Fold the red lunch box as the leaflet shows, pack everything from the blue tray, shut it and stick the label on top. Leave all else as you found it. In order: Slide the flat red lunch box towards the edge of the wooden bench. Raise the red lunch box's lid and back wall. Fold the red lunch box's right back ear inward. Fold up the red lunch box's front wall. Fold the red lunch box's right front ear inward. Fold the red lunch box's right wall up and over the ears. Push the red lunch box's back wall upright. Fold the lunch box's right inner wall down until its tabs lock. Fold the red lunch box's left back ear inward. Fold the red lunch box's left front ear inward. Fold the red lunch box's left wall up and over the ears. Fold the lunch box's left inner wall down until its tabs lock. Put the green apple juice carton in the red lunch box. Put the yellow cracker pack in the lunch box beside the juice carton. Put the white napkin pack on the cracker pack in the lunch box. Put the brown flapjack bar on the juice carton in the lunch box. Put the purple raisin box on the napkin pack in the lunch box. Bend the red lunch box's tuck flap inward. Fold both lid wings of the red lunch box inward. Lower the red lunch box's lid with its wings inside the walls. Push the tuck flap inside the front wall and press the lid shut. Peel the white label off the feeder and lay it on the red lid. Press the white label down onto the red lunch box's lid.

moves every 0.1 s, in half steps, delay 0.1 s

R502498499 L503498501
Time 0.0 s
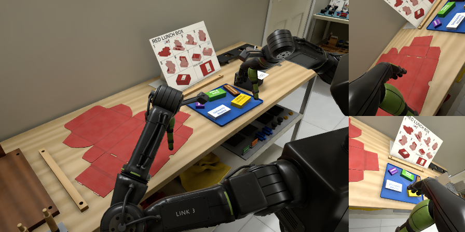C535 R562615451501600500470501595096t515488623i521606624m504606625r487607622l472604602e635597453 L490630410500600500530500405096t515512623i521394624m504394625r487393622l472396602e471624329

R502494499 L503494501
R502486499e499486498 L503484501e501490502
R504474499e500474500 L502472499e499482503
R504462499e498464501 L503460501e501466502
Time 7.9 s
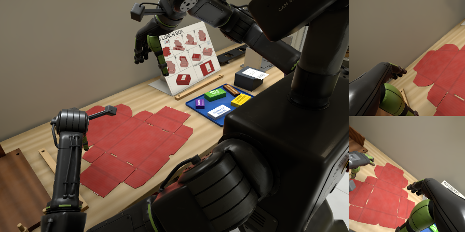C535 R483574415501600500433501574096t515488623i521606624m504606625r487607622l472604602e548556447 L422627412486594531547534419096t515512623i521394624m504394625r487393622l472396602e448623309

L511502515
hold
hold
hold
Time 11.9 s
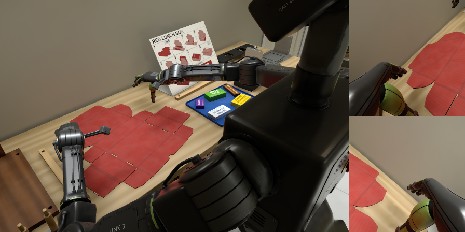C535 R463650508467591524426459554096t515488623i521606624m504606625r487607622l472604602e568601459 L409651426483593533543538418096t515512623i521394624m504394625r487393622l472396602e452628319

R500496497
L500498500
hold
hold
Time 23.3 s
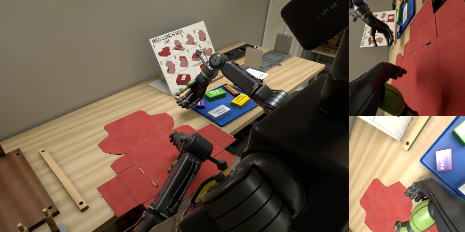C535 R501648487417531453508589545061t515509625i521584626m504584625r488585622l472587609e588625442 L498657412446582519474505404096t515512623i521394624m504394625r487393622l472396602e478643321

R496506504500502500500
hold
R501496496
hold
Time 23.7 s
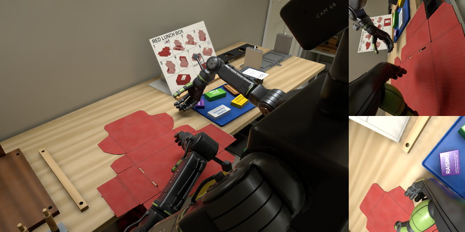C535 R500650489417531454509589544061t515509625i521584626m504584625r488585622l472587609e587625442 L500657412446582519472504404096t515512623i521394624m504394625r487393622l472396602e478643322

hold
L497500497
hold
hold
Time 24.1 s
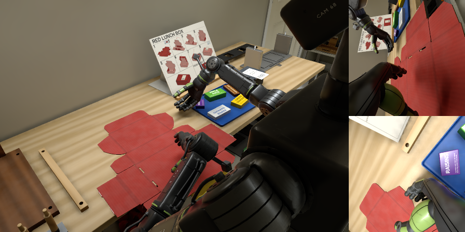C535 R500650489417531454509589544061t515509625i521584626m504584625r488585622l472587609e587625442 L500658412446582519472504404096t515512623i521394624m504394625r487393622l472396602e478643322

R498518493 L501524496e498502490
R495536490 L501546499
R494536492 L500542497501500501500
R498522496 L501522496503500503500
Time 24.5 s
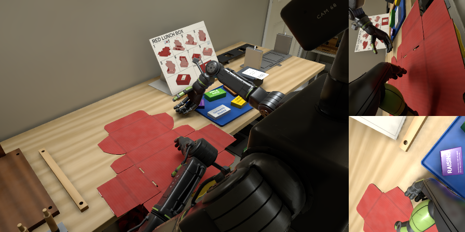C535 R499656488417531454509589544061t515509625i521584626m504584625r488585622l472587609e587627440 L500665412446582519472504404096t515512623i521394624m504394625r487393622l472396602e479644319

R500510497 L503508494509500508500
L504500496515500511500
L504500493518500513500
L504500493519500515500
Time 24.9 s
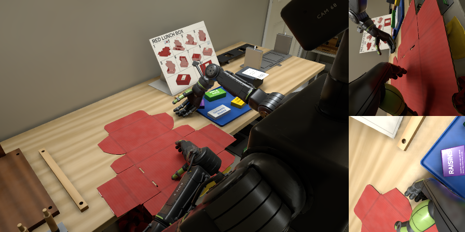C535 R499658488417531454509589544061t515509625i521584626m504584625r488585622l472587609e587627440 L501665411440575526472510405096t513513623i521394624m504394625r487393622l472396602e480646315

L502502491518500513500
R495498493 L501502493516500512500t504499501
R476498478 L500502494512500508500t505499501
R456498462 Lt506499501
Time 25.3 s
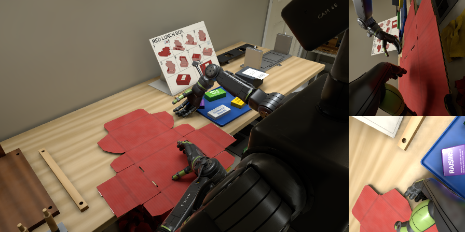C535 R497658486417531454509589544061t515509625i521584626m504584625r488585622l472587609e586628439 L501665411433567534471518406096t512513623i521394624m504394625r487393622l472396602e482648311

R446498456 Lt507499501
R448496456e478504488 L497504497500500497500
R464492459503496503500 L497504500493500493500t508499501
R481486467509494505500 L494504503487500488500t509499501
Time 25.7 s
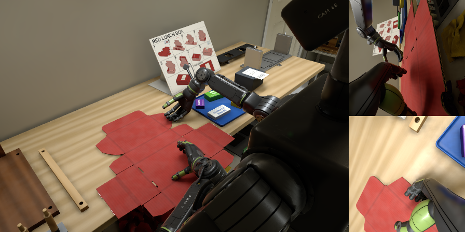C535 R488657478417531454509589545060t515509625i521584626m504584625r488585622l472587609e582629437 L501665411434567533471517406096t511512623i521394624m504394625r487393622l472396602e482648311

R497482473513492506500 L493504505481500482500t510499501
R506480476515490508500 L493504505478500480500
R509478476516488509500 L496504504482508487500
R512480475516488509500 L497504503493518496500t508499501
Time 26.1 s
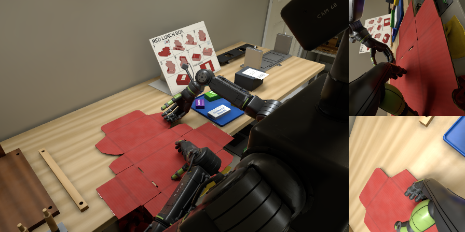C535 R487654473418532451501585553060t515509625i521584626m504584625r488585622l472587609e584632435 L500666412442578522471506404096t515513623i521394624m504394625r487393622l472396602e480646316

R512482475516488509500 L496504502500526506500
R512484475516488509500 L493506499506532511500t504496501
R510486474516488509500 L490508502509536514500t502495502e458470469
R512486475516488509500 L490508502511536515500t502493502e459468471
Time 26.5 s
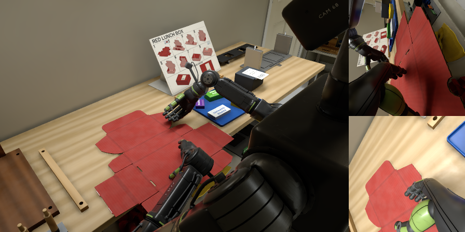C535 R490650467421532448490577563060t515509625i521584626m504584625r488585622l472587609e590636434 L500666413443575534453504412096t518516622i521394624m504394625r487393622l472396602e475642315

R512484475516488509500 L490508502511536515500
R512484475516488509500 L492508500509536514500t503492503
R513484474516488509500 L492508500509536514500t503493502i501500500
R513486474517486511500 L493508502508534512500t502494502
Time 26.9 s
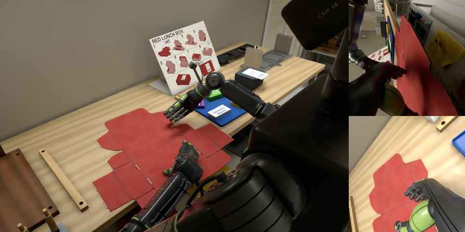C535 R492648462423533445479568570060t515509625i521584626m504584625r488585622l472587609e595638432 L498666414446566552431502427096t516513623i519394624m504394625r487393622l472396602e467635310

R516484471520484513500 L497508500503522508500i503500500
R520484469523482516500 L499506499502510504500
R524486471525480517500 L500506497t501498501
R525486469525478520500 Lt501499500
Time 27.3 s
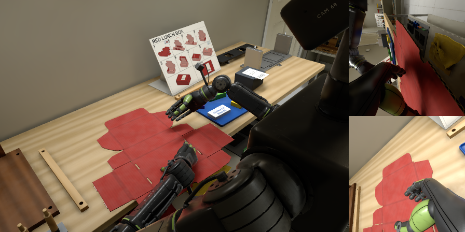C535 R497644455428535441461550577060t515509625i521584626m504584625r488585622l472587609e604641429 L497666415450561562423500437096t517509624i518394624m504394625r487393622l472396602e462631308

R525488469525478520500 Li505501501
R525492469525480520500 Lt501500500
R526496472524480519500 Lt501501500i506500500
R527498473524478519500 Li506500500
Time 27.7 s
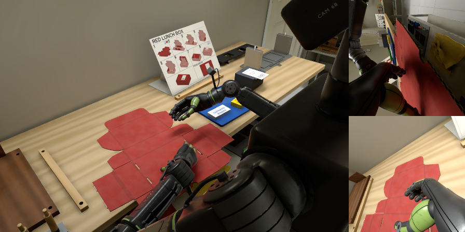C535 R502643449432536436443528577060t515509625i521584626m504584625r488585622l472587609e612644425 L497666415450561562422501437096t516509624i519394624m504394625r487393622l472396602e462631308

R527498473524478522500 Lt500502499i507500500
R528500472524480522500
R532504467524480522500 Li507499500
R535508464524480522500 Lt500501500i507498500
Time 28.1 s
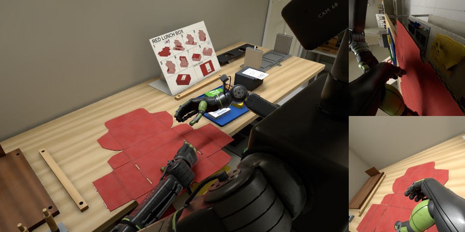C535 R509643443437537432428505570060t515509625i521584626m504584625r488585622l472587609e620645421 L497666415451561562422501437096t516511623i520396625m504394625r487393622l472396602e462631308

R535514464524480522500 Lt499501500
R534520466524480522500 Li507499500
R534526469524480522500
R533528470524482522500 Li508500500
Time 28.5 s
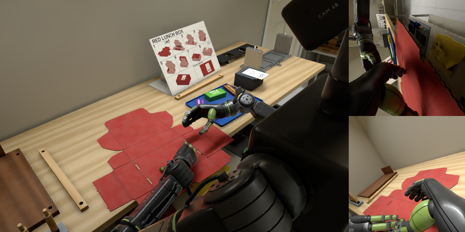C535 R517648435440540430420481557060t515509625i521584626m504584625r488585622l472587609e625648413 L497666415451561562422502437096t515512623i520394624m504394625r487393622l472396602e462631307

R524524476518486519500
R516518482512490514500
R509512490507494507500
R507508493503496503500
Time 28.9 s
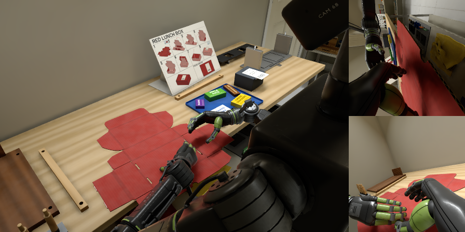C535 R521652432441540430419467549060t515509625i521584626m504584625r488585622l472587609e625650409 L497666415451561562423502437096t515512623i521395624m504394625r487393622l472396602e462631307

hold
R499498499500500497500
R486482512491508489500
R473466524481516482500
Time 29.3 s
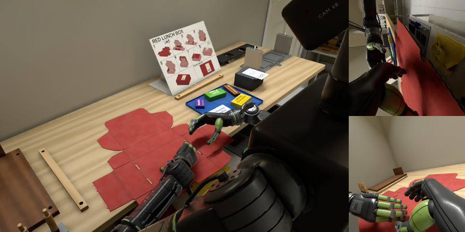C535 R521652431442541429418469549060t515509625i521584626m504584625r488585622l472587609e626650408 L497666415451561562423502437096t515512623i521395624m504394625r487393622l472396602e462631307

R467464530476518478500
R465468533478518477500 Li508498499
R466472534478520477500
R466478531476520478500
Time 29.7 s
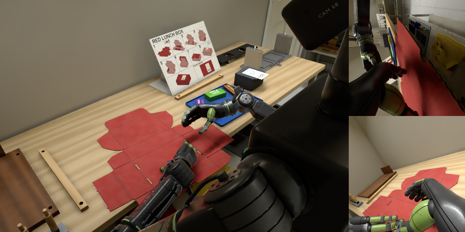C535 R512645439439538431424494564060t515509625i521584626m504584625r488585622l472587609e623646419 L497666415451561562423502437096t515512623i521395624m504394625r487393622l472396602e462631307

R467486530476520478500
R470492527476522478500
R471494525475522480500
R471494525475522480500 Li507497499
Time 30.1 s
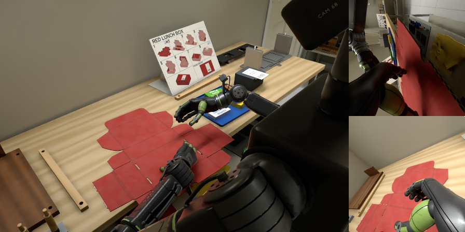C535 R505643446434536434436518574060t515509625i521584626m504584625r488585622l472587609e617643425 L497666415451561562423502437096t515512623i521395624m504394625r487393622l472396602e462631307

R473498527476520478500
R474500528476520481500
R476502527476522481500
R477502525476520481500
